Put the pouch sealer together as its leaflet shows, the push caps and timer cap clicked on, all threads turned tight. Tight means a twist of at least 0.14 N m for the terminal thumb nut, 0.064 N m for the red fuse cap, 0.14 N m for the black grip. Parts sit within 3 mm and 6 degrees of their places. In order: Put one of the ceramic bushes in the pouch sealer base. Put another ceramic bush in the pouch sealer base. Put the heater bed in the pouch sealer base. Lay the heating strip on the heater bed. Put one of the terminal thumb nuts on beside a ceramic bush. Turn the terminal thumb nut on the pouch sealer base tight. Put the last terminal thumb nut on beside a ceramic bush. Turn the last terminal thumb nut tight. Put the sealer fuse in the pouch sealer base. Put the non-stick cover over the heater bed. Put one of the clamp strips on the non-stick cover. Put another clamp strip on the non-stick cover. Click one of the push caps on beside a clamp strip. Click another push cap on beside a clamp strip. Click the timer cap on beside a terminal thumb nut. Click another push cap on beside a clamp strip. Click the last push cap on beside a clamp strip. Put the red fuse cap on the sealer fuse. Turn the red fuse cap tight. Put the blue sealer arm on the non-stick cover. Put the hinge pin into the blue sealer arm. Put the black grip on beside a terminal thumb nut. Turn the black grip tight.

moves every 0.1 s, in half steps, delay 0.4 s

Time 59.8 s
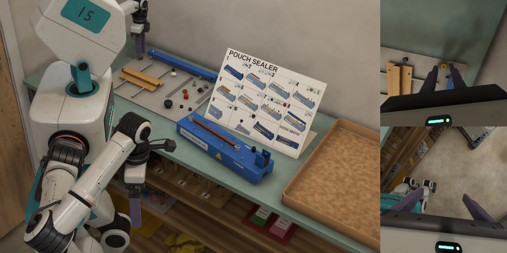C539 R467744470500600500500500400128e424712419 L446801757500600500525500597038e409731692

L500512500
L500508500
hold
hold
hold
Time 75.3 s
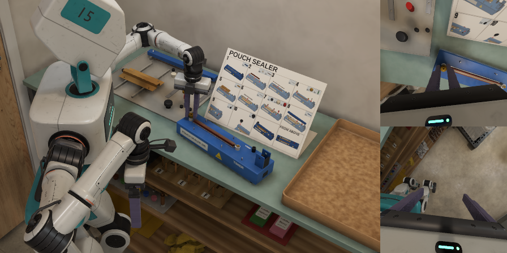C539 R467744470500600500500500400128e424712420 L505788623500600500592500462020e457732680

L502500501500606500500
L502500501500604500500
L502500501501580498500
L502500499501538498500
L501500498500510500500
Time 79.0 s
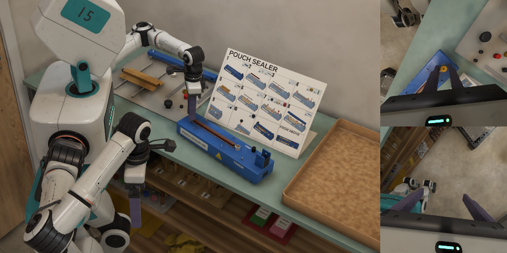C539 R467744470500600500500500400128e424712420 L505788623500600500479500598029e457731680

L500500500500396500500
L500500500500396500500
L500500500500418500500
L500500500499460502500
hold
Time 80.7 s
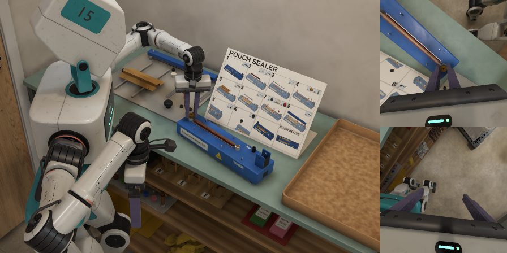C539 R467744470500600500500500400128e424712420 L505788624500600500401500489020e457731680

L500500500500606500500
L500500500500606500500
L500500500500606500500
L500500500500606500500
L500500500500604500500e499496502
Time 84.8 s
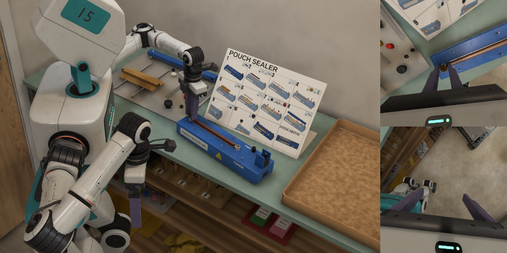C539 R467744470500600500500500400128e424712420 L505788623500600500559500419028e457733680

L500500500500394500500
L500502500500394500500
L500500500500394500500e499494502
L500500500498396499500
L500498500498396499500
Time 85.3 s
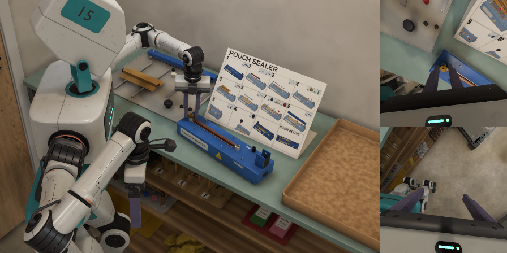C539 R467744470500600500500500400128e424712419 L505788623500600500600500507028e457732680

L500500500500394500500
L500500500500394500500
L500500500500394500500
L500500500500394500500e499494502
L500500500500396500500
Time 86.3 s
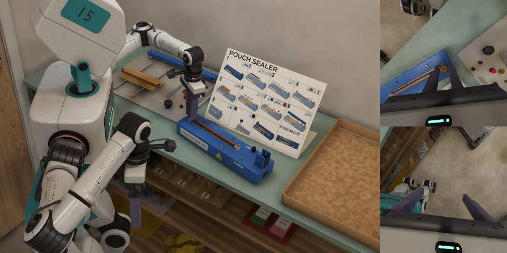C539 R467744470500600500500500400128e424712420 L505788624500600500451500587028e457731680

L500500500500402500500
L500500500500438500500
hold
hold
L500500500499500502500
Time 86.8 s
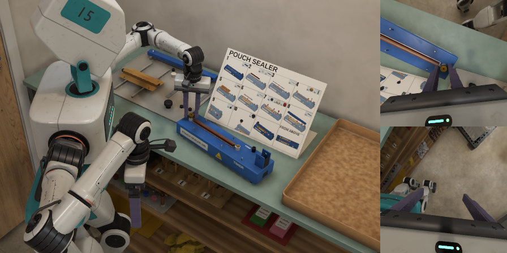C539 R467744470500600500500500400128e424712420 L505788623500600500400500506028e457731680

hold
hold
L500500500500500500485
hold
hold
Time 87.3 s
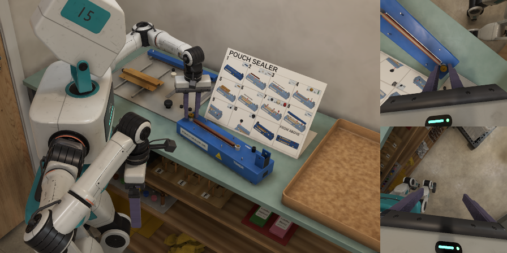C539 R467744470500600500500500400128e424712420 L505788623500600500401500488028e457731680

hold
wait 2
L500500500501508498500
L500500500501546498492
L500500500500584500500
L500500500500602500500e502496501
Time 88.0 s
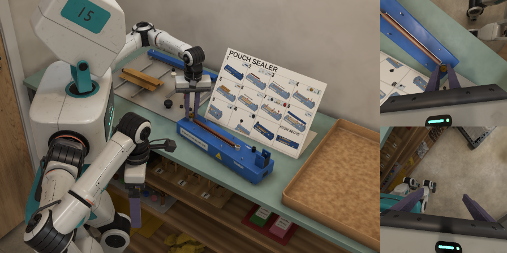C539 R467744470500600500500500400128e424712420 L505788623500600500401500488021e457731680

L500500500500606500500
L500500500500604500500
L500500500500604500500
L500500500500606500500
L500500500500606500500
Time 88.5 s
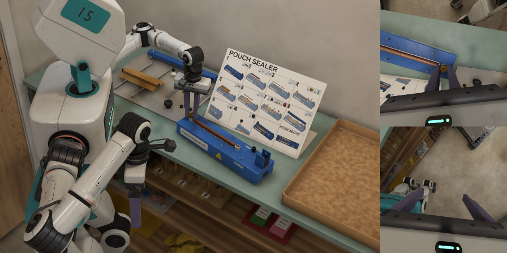C539 R467744470500600500500500400128e424712420 L505788623500600500409500541021e457731680

L500500500500606500500e499496502
L500500500500606500500
L500500500500606500500
L500500500500606500500
L501500498500606500500
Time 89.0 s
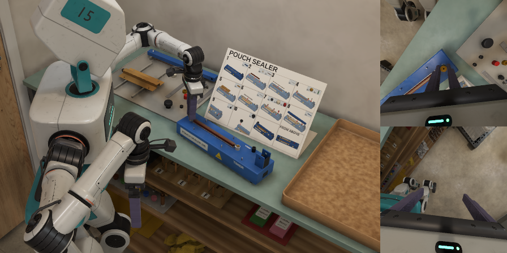C539 R467744470500600500500500400128e424712420 L505788623500600500485500599021e457732680

L501500498500604500500
L501500498500604500500e502496499
L501500498500606500500
L501500498500606500500
L501500498500606500500
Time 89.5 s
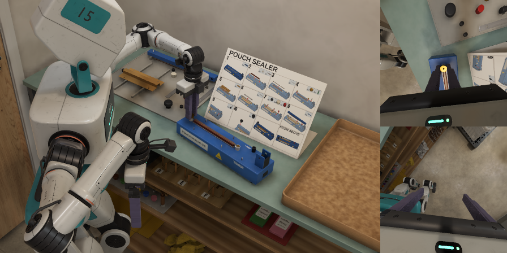C539 R467744470500600500500500400128e424712420 L505788624500600500576500565021e457732680

L501500498500606500500
L501500498500606500500
L501500498500606500500e497498503
L500500500500606500500
L500500500500606500500
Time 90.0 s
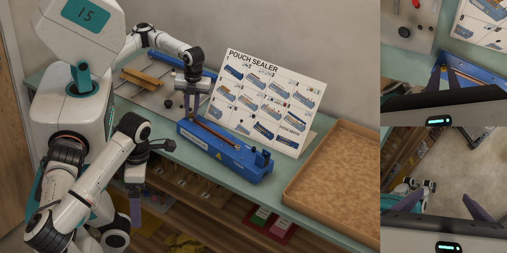C539 R467744470500600500500500400128e424712420 L505788624500600500596500471021e457733680

L500500500500604500500
L500500500500604500500
L500500500500598500500e497496503
L500500500500562500500
hold
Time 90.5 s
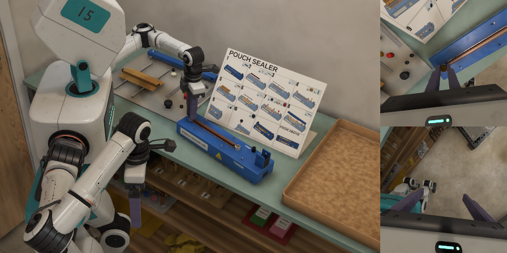C539 R467744470500600500500500400128e424712419 L505788624500600500526500404021e457733680

hold
L500500500500500500500
L500500500500500500510
L500500500500500500507
hold
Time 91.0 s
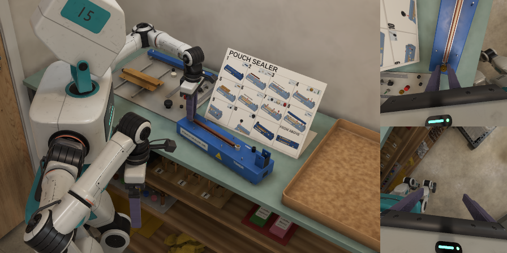C539 R467744470500600500500500400128e424712419 L505788623500600500461500408021e457733680

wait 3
L500500500500492500500
L500500500500456500500
L500500500500416500500
L500500500500398500500
L500500500500396500500
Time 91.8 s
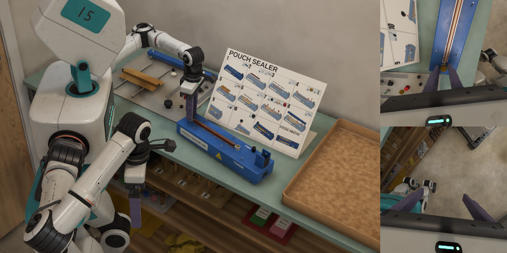C539 R467744470500600500500500400128e424712420 L505788623500600500460500408028e457733680

L500500500500396500500
L500500500498396499500e497492503
L500500500498396499500
L500500500500394500500
L500500500500394500500
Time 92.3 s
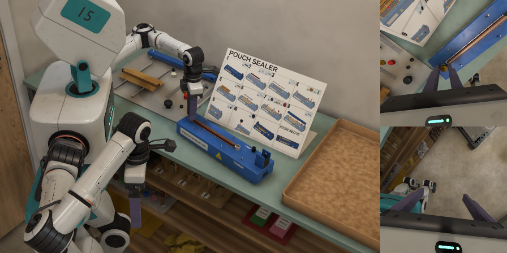C539 R467744470500600500500500400128e424712420 L505788623500600501532500405028e457733680

L500500500500396500500
L500500500500396500500
L500500500500396500500
L500500500500396500500e497496503
L500500500500396500500
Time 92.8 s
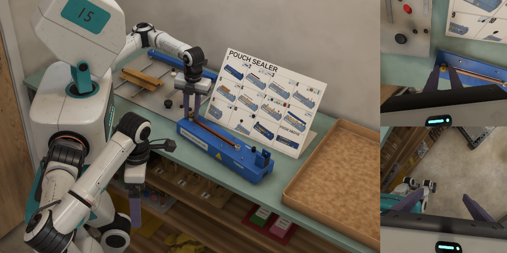C539 R468744470500600500500500400128e424712420 L505788623500600500597500476028e457732680

L500500500500394500500
L500500500500394500500
L500500500500396500500
L500500500500396500500e499492502
L500500500500396500500
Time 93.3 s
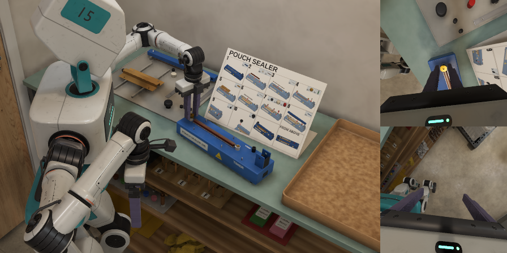C539 R467744470500600500500500400128e424712420 L505788623500600500573500568028e457732680

L500500500501396498500
L500500500500394500500
L500500500500394500500
L500500500500396500500
L500500500500396500500
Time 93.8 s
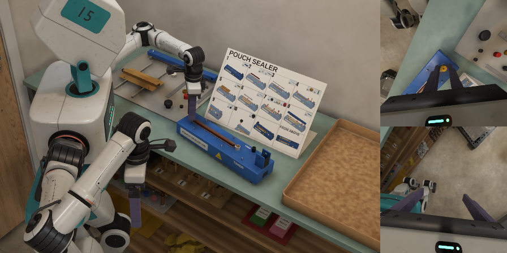C539 R467744470500600500500500400128e424712420 L505788624500600500482500598028e457731680

L500500500500396500500e502494501
L500500500500402500500
L500500500500440500500
L500500500500480500500
hold
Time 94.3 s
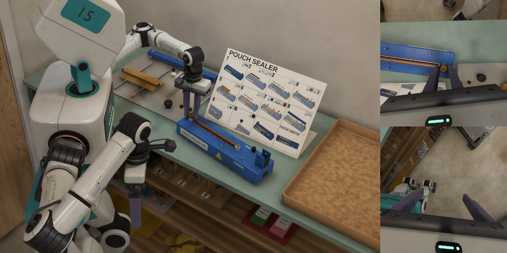C539 R467744470500600500500500400128e424712420 L505788623500600500407500538028e457732680

hold
L500500500500500500485
hold
hold
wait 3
L500500500500508500500
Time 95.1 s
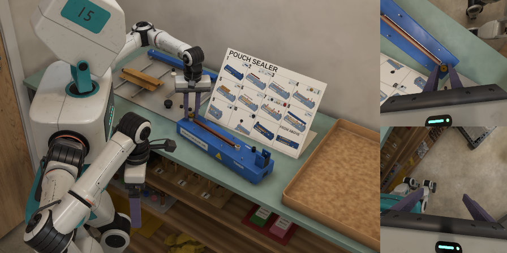C539 R467744470500600500500500400128e424712420 L505788624500600500400500491028e457731680

L500500500500542500500
L500500500500580500504
L500500500500596500500
L500500500500600500500
L500500500500600500500e499496502
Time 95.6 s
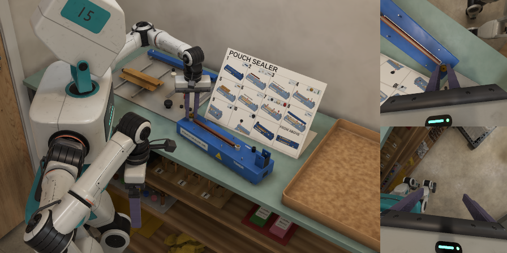C539 R467744470500600500500500400128e424712420 L505788624500600500400500494019e457731680

L500500500500600500500
L500500500500600500500
L500500500500600500500
L500500500500600500500
L500500500500600500500
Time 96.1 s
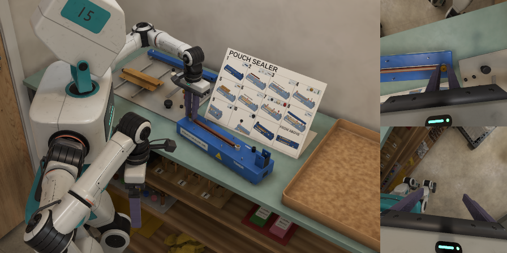C539 R467744470500600500500500400128e424712420 L505788624500600500431500572020e457732680

L500500500500600500500e502496499
L500500500500600500500
L500500500500600500500
L500500500500600500500
L500500500500600500500
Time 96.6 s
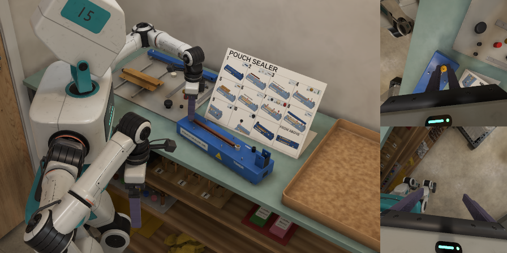C539 R467744470500600500500500400128e424712420 L505788623500600500519500598020e457732680

L500500500500600500500
L500500500500600500500e497498503
L500500500500600500500
L500500500500600500500
L500500500500600500500
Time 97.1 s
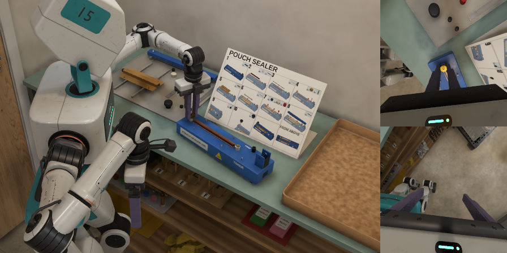C539 R467744470500600500500500400128e424712420 L505788623500600500591500542020e457733680

L500500500500600500500
L500500500500600500500e497498503
L500500500500600500500
L500500500500592500500
L500500500500558500500
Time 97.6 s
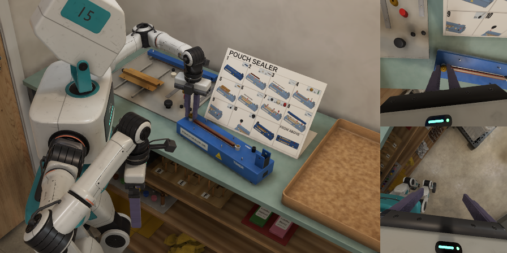C539 R467744470500600500500500400128e424712420 L505788623500600500586500450020e457733680

hold
hold
hold
L500500500500520500500
L500500500500536500500
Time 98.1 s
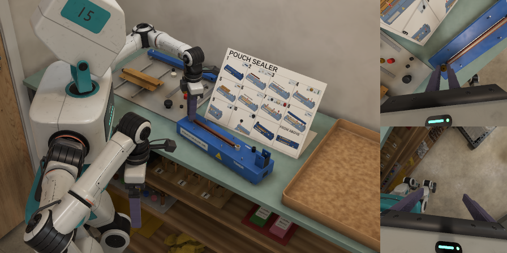C539 R467744470500600500500500400128e424712420 L505788623500600500523500403020e457733680

L500500500500526500500
L500500500500510500500
hold
hold
L500500500500502500518
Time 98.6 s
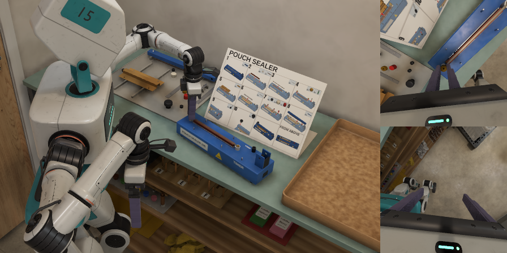C539 R467744470500600500500500400128e424712420 L505788623500600500509500400020e457733680

hold
hold
hold
hold
hold
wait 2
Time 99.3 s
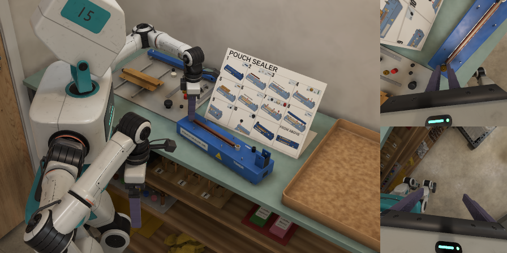C539 R467744470500600500500500400128e424712420 L505788623500600500504500400028e457733680

L500488500
L500476500500498500500
L500470506500488500500
L498474514500478500500
L497486524500470500500
L497496534500466500500
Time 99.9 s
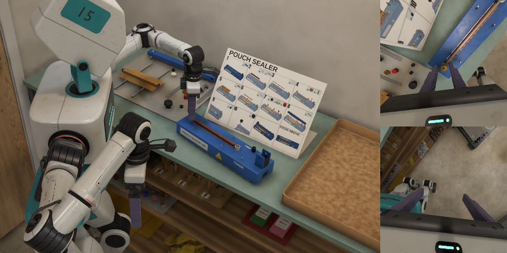C539 R467744470500600500500500400128e424712420 L505786624500600500504500400038e457733680

L497502541500464500500
L496504543500464500500
L497504541500464500500e472494517
L498502537500464500500
L499502535500464500500
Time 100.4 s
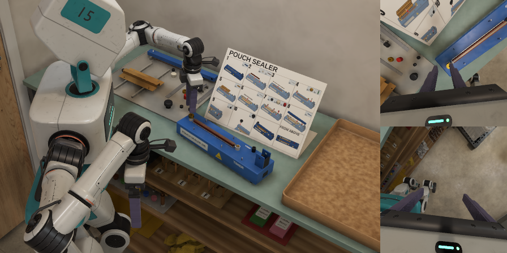C539 R467744470500600500500500400128e424712420 L504782630500600500529500404038e454731682

L497502532500464500500
L498500531500466500500
L496500528500468500500
L498502531500472500500
L497504534500474500500
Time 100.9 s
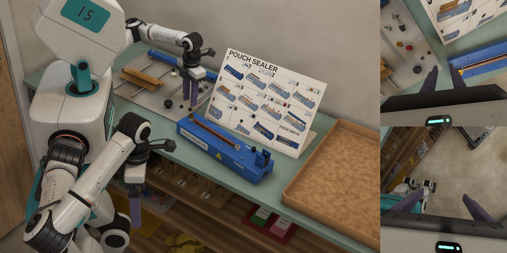C539 R467745470500600500500500400128e424712419 L504783640500600500560500420038e447731686

L497504534500470500500
L498506531502466501500
L497508532502466501500
L498510537500464500500
L498510537500464500500
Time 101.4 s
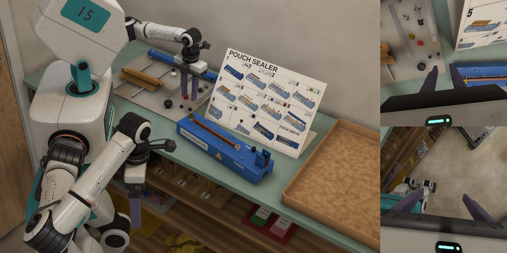C539 R467744470500600500500500400128e424712419 L503783649500600500581500441038e441731688

L497510534500466500500
L497510532500464500500
L497508534500464500500
L497508534500464500500
L498510537500464500500
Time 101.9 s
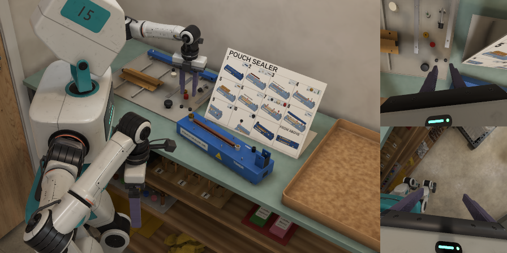C539 R467744470500600500500500400128e424712419 L502786658500600500596500471038e436731690

L498510537500464500500
L496510536500464500500
L497508534502464501500
L499508535502464501500
L498510537501466498500
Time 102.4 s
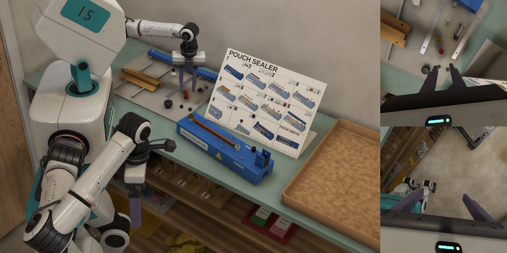C539 R467744470500600500500500400128e424712419 L501788668500600500600500506038e431731691

L496512538501466498500
L494512542500464500500
L496514545500464500500
L497520541500466500500
L497524532500466500500
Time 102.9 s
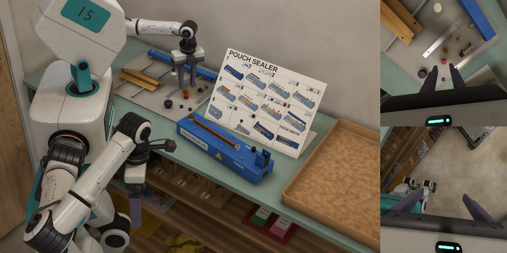C539 R468744470500600500500500400128e424712419 L500791678500600500592500539038e427731692

L498530520500472500500
L500532508502480501500
L501524502
L502512501501498498500
L500506500
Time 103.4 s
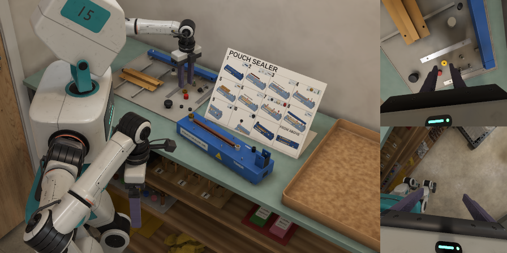C539 R467744470500600500500500400128e424712419 L499796688500600499574501567038e425731692

hold
hold
hold
L498506499
L498514501
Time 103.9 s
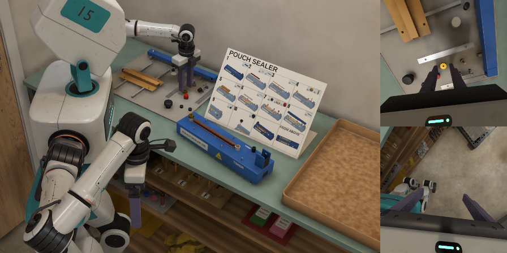C539 R467744470500600500500500400128e424712419 L500801689500600500570500572038e424732692

L498518501
L498516501
L498512501
L500508500
hold
L500502500
